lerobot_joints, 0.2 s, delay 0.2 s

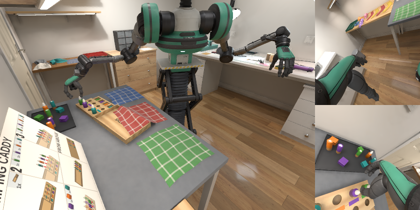R joints -42 18 64 113 18 -76 52, 77 -677 108, -1 1 -100, -6 -100 -1, 44, tips 15 17 125, 24 76 126, 6 76 126, -10 40 66, -21 39 60. L joints -26 28 65 121 75 -97 -41, 240 503 221, 0 0 -100, -94 34 0, 96, tips 15 12 123, 21 -106 124, 4 -106 125, -13 -107 122, -28 -104 102. Torso joints 331. Base. Camera 940 -321 512, -84 14 -52, 18 98 -2
{"right_j1.pos": -42.0, "right_j2.pos": 18.3, "right_j3.pos": 63.5, "right_j4.pos": 112.5, "right_j5.pos": 18.5, "right_j6.pos": -76.3, "right_j7.pos": 52.4, "right_grip.pos": 46, "right_thumb_x.pos": 15.2, "right_thumb_y.pos": 17.4, "right_thumb_z.pos": 124.6, "right_index_x.pos": 24.1, "right_index_y.pos": 76.1, "right_index_z.pos": 125.7, "right_middle_x.pos": 6.2, "right_middle_y.pos": 76.2, "right_middle_z.pos": 126.0, "right_ring_x.pos": -9.8, "right_ring_y.pos": 40.0, "right_ring_z.pos": 66.2, "right_little_x.pos": -21.1, "right_little_y.pos": 38.8, "right_little_z.pos": 59.7, "left_j1.pos": -26.4, "left_j2.pos": 28.4, "left_j3.pos": 65.4, "left_j4.pos": 121.1, "left_j5.pos": 75.5, "left_j6.pos": -97.2, "left_j7.pos": -41.1, "left_grip.pos": 100, "left_thumb_x.pos": 15.0, "left_thumb_y.pos": 12.0, "left_thumb_z.pos": 123.1, "left_index_x.pos": 21.1, "left_index_y.pos": -105.7, "left_index_z.pos": 124.2, "left_middle_x.pos": 4.0, "left_middle_y.pos": -106.2, "left_middle_z.pos": 125.3, "left_ring_x.pos": -12.5, "left_ring_y.pos": -106.9, "left_ring_z.pos": 121.5, "left_little_x.pos": -28.1, "left_little_y.pos": -104.4, "left_little_z.pos": 102.2, "t1.pos": 330.6, "forward.pos": 0.0, "left.pos": 0.0, "turn_left.pos": 0.0}

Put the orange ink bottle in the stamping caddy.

{"right_j1.pos": -38.2, "right_j2.pos": 32.0, "right_j3.pos": 65.9, "right_j4.pos": 90.3, "right_j5.pos": 23.8, "right_j6.pos": -69.6, "right_j7.pos": 45.9, "right_grip.pos": 46, "right_thumb_x.pos": 15.3, "right_thumb_y.pos": 17.5, "right_thumb_z.pos": 124.6, "right_index_x.pos": 23.8, "right_index_y.pos": 75.6, "right_index_z.pos": 125.7, "right_middle_x.pos": 6.2, "right_middle_y.pos": 76.3, "right_middle_z.pos": 125.9, "right_ring_x.pos": -9.8, "right_ring_y.pos": 40.1, "right_ring_z.pos": 65.5, "right_little_x.pos": -20.8, "right_little_y.pos": 38.7, "right_little_z.pos": 59.7, "left_j1.pos": -26.3, "left_j2.pos": 28.4, "left_j3.pos": 65.4, "left_j4.pos": 121.1, "left_j5.pos": 75.5, "left_j6.pos": -97.2, "left_j7.pos": -41.1, "left_grip.pos": 100, "left_thumb_x.pos": 15.0, "left_thumb_y.pos": 12.0, "left_thumb_z.pos": 123.1, "left_index_x.pos": 21.1, "left_index_y.pos": -105.7, "left_index_z.pos": 124.2, "left_middle_x.pos": 3.9, "left_middle_y.pos": -106.2, "left_middle_z.pos": 125.3, "left_ring_x.pos": -12.6, "left_ring_y.pos": -106.9, "left_ring_z.pos": 121.5, "left_little_x.pos": -28.2, "left_little_y.pos": -104.4, "left_little_z.pos": 102.2, "t1.pos": 330.7, "forward.pos": 0.0, "left.pos": 0.0, "turn_left.pos": 0.0}
